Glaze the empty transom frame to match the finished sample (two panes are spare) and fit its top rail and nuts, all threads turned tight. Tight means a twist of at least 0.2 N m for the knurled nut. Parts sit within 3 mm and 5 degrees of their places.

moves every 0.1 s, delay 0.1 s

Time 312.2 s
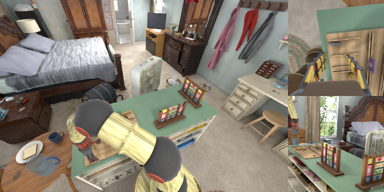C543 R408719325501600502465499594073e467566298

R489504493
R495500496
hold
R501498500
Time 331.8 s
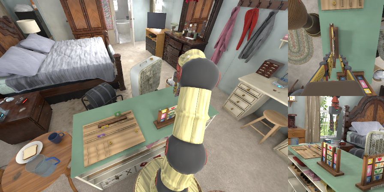C543 R565648416502600500460500592024e541544319

R448521488
R449520489
R449521488
R449521488
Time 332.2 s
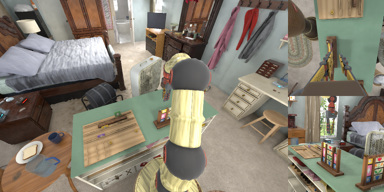C543 R543658412502600500460500592024e534543316

R448521488
R448521489
R448521489
R449522488
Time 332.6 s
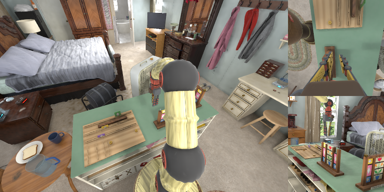C543 R521667408502600501460500592024e527544317

R449521489
R449521489
R448521489
R448521489
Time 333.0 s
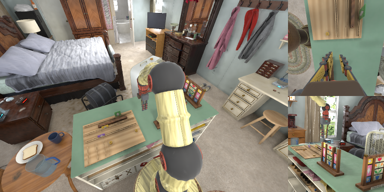C543 R499677404502600500460500592024e518547319

R448521489
R449521490
R449521490
R448521489
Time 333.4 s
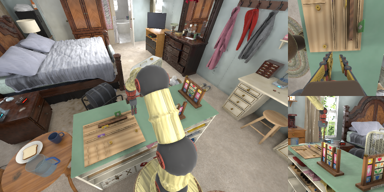C543 R477687400502600501460500592024e508552323

R448521490500499502500
R449521490
R449521491
R449521490
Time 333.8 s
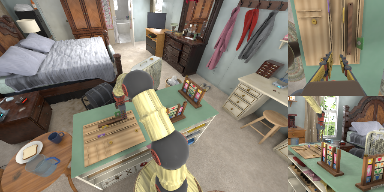C543 R455697395501600500460500591024e496558327

R448521490
R448521490
R450521491
R453520492
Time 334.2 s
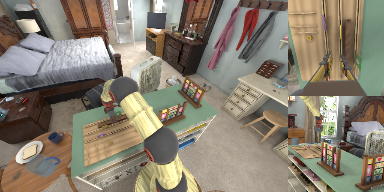C543 R433707391501600500459500591024e483567329

R460516493
R468512494
R478508496
R487504498
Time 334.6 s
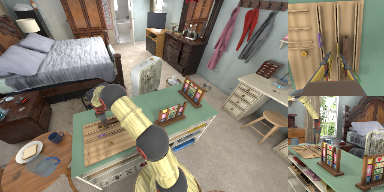C543 R416715388501600500459500591024e472576330

R495501499
hold
hold
hold
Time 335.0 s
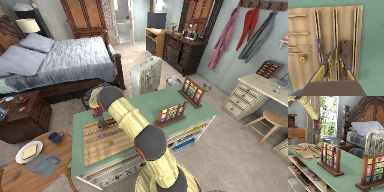C543 R412716387500600501459499591024e470578330

hold
hold
R502498501
R503498502
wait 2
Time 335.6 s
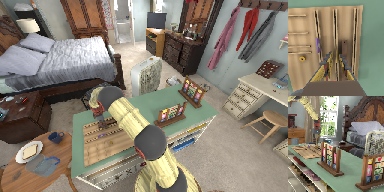C543 R412716388500600501459499591024e470578330

hold
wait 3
R502505500
R502512501501501500500
R502516501
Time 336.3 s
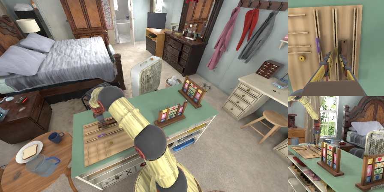C543 R412717388500600501459499591024e470579331

R501514500500500500500
R502508499
hold
hold
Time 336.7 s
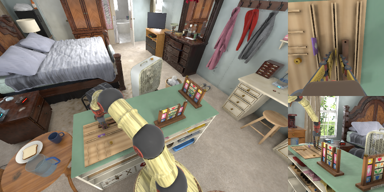C543 R412724388500600501460499592024e469583332

R501497500500500500476
R501498500
hold
hold
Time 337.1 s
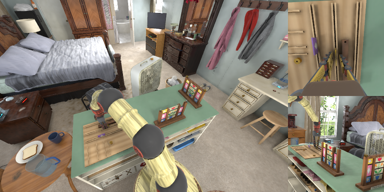C543 R412723388500600501460499592024e468583332

hold
hold
hold
hold
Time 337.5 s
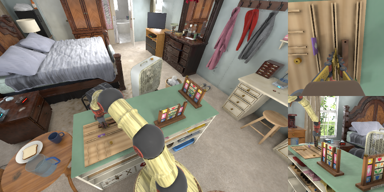C543 R412723388500600501460499592004e468583332

hold
hold
R501493500
R501487500
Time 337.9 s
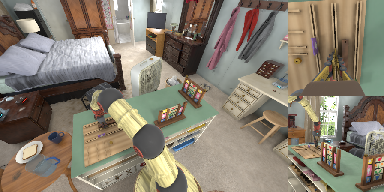C543 R412723388500600501460499592003e468583332

R503477500
R506469500
R513463501
R521462503
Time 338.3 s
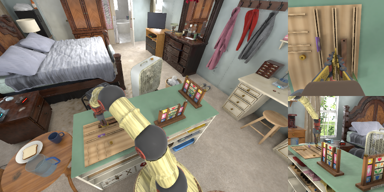C543 R414713388500600501460499592003e471577330

R532466505499500501500
R541471507
R549476509499500501500
R553479510
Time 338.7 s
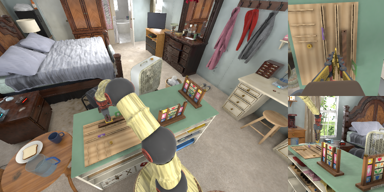C543 R427700391498600501460498592003e481566327

R555481510499500500500
R555482510499500500500
R555482510499500500500
R555481510499500500500
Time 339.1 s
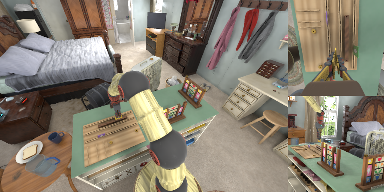C543 R450692395497600500460499592003e495558325

R555481510499500501500
R555482509
R555482510
R555481510500500500500
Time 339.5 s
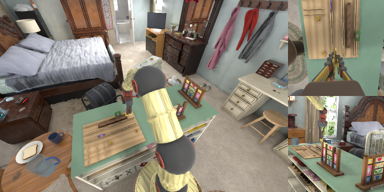C543 R473685399495600499460499592003e507552323

R555481510499500500500
R555482509499500500500
R554481510499500500500
R554481510
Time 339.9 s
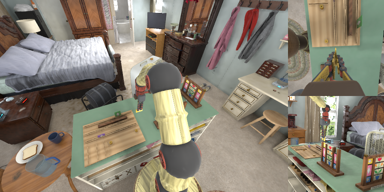C543 R496678404493600498460499592003e518548321

R554481510500500500500
R554481509500500501500
R554481509
R554482509499500500500
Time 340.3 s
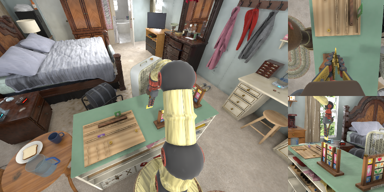C543 R519670408491600497460499592003e527546320

R554482510499500500500
R554483510
R554483510500500500500
R555483509
